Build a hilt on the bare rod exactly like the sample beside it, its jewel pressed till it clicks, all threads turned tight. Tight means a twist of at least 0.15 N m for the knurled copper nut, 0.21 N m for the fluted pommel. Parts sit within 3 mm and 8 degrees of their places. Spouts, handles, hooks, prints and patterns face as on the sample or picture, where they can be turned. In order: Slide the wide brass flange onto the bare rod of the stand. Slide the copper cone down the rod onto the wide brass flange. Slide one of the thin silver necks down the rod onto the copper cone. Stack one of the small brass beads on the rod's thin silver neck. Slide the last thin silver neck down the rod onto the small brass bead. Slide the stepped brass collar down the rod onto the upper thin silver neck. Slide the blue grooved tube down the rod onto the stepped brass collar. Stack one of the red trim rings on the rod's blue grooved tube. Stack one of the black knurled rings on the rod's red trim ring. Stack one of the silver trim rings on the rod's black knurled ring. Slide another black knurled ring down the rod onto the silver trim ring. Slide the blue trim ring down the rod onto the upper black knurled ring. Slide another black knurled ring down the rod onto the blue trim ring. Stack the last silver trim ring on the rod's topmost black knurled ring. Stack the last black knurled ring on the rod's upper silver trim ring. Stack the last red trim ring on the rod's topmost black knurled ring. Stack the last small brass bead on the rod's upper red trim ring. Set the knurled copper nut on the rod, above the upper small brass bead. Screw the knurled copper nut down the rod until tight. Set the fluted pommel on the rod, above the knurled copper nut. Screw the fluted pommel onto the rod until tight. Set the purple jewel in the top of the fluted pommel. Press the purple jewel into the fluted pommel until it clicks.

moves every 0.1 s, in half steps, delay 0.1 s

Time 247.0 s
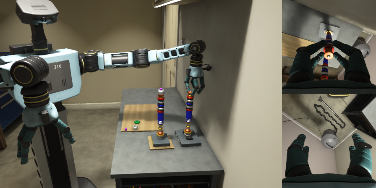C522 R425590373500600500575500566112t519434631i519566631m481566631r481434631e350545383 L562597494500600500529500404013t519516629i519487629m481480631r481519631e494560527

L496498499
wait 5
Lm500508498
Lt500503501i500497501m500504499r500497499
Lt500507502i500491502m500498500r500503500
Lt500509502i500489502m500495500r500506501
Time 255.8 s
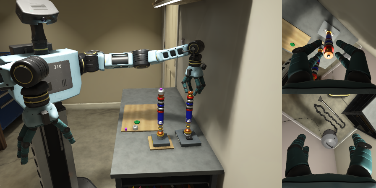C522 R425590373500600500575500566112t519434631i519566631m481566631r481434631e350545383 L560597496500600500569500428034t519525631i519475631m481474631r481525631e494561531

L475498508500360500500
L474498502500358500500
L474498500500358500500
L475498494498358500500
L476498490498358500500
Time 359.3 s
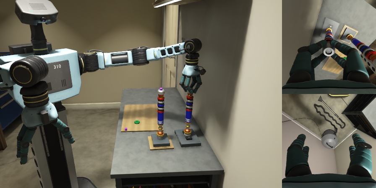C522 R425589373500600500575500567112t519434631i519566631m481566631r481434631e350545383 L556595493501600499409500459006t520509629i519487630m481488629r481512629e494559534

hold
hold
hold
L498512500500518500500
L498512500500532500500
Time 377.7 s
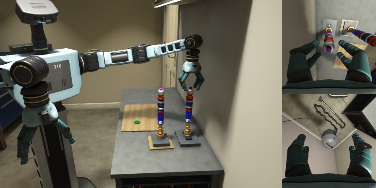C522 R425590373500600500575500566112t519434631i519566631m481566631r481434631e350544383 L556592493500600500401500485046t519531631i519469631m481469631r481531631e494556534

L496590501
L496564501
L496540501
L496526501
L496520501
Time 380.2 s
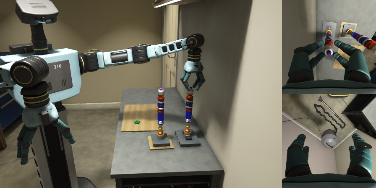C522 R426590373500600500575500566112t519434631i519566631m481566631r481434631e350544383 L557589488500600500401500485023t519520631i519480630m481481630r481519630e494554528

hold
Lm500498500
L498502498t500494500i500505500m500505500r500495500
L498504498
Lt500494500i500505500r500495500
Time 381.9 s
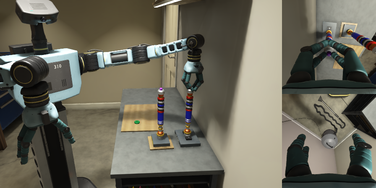C522 R425590373500600500575500566112t519434631i519566631m481566631r481434631e350544383 L557589488500600500401500485000t519505631i519492631m481486631r481513631e494554527

L496492503
L496488501
L496482501
L496478501
L496474501r500497499
L496476501
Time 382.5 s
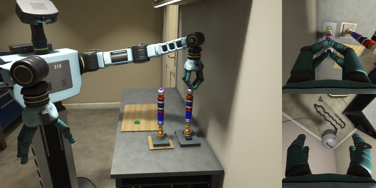C522 R425589373500600500575500566112t519434631i519566631m481566631r481434631e350544383 L557586488500600500401500486000t519505631i519491631m481490630r481509630e494553527

L494482501
hold
hold
L496498501
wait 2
L490496487t500503501i500499501m500496502r500505502
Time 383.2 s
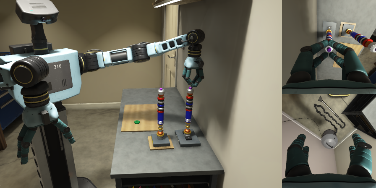C522 R425590373500600500575500566112t519434631i519566631m481566631r481434631e350544383 L557584488500600500401500485000t519505631i519491631m481490630r481508630e494552525

L481494471t500526506i500477506m500475506r500526507
L468488440t500547504i500452503m500453503r500549504
L456484416t500551499i500447498m500450498r500551498
L447482397t500538494
L443480388r500519495
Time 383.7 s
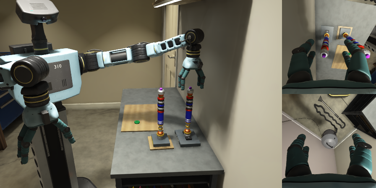C522 R425590373500600500575500566112t519434631i519566631m481566631r481434631e350544383 L552582478500600500401500486090t519553635i519447635m481446634r481554635e493551522

L440480382
L440478382500500500500
L441480384
L444480394m500499500
L454484414
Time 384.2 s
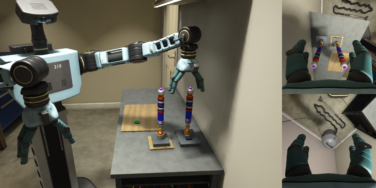C522 R425590373500600500575500566112t519434631i519566631m481566631r481434631e350544383 L541578453500600501401500485112t519566631i519435631m481435631r481566631e490548506

L466488439
L478494467
hold
hold
hold
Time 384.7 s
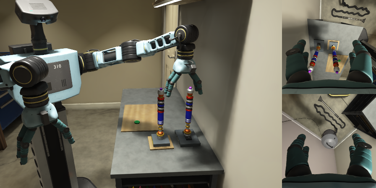C522 R425590373500600500575500567112t519434631i519566631m481566631r481434631e350544383 L536576442500600501401500485112t519566631i519435631m481434631r481566631e483544493

hold
hold
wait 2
L495502507
hold
hold
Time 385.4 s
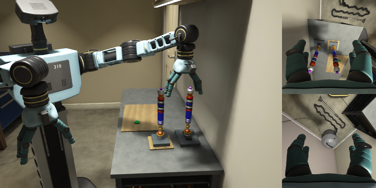C522 R425590373500600500575500566112t519434631i519566631m481566631r481434631e350544383 L536577442500600500401500486112t519566631i519435631m481434631r481566631e483544493

hold
hold
hold
hold
hold
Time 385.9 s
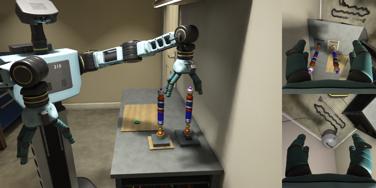C522 R425590373500600500575500566112t519434631i519566631m481566631r481434631e350544383 L536577442500600500401500486112t519566631i519435631m481434631r481566631e483545494

hold
hold
hold
hold
hold
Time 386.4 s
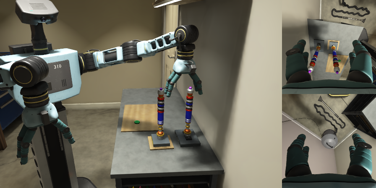C522 R425590373500600500575500566112t519434631i519566631m481566631r481434631e350544383 L536577443500600500401500486112t519566631i519435631m481434631r481566631e483545494

done
